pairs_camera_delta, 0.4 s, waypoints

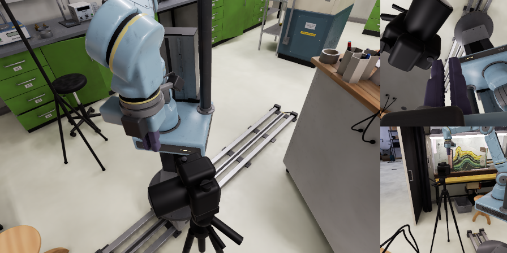R -70 33 408, 6 74 67, -94 -18 28, 7. Base. Camera 1565, -6 -74 -67

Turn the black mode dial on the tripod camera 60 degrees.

position x=+61 y=+24 z=-14 rotation rx=+1.6 ry=+19.7 rz=+18.0 grip=+2 | base forward=+0 left=+0 turn_left=+0.0
